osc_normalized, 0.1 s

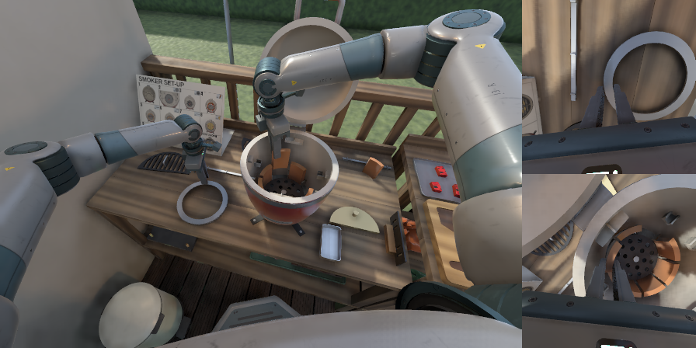R 597 -139 221, 1 -12 -99, -98 -18 1, 14. L 666 130 43, 0 1 -100, -99 16 0, 20. Base. Head -9 52. Camera 131 -12 724, 60 -10 -79, -16 -99 0

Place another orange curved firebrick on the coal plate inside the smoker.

[-0.002, -0.001, -0.036, 0.000, 0.000, 0.000, 1.00, 0.000, 0.000, 0.000, 0.000, 0.000, 0.000, 0.69, 0.000, 0.000, 0.000, 0.000, 0.000]
